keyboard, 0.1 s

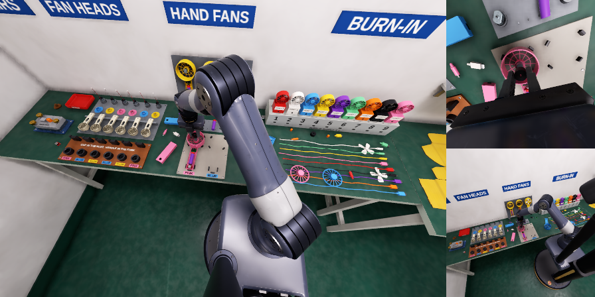R -140 672 465, 0 100 0, 99 -1 -12, 25. Base. Camera 743, 0 87 49, 100 0 0

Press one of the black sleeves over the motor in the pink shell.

> f1 x5
